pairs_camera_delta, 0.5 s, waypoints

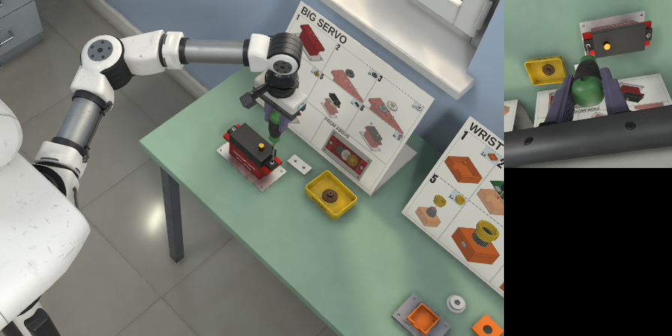R 54 -104 1553, -5 53 84, -74 -59 33, 31. Camera 1494, 5 -54 -84

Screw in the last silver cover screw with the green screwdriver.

position x=+1 y=-6 z=-9 rotation rx=-0.2 ry=+3.2 rz=+5.0 grip=-10
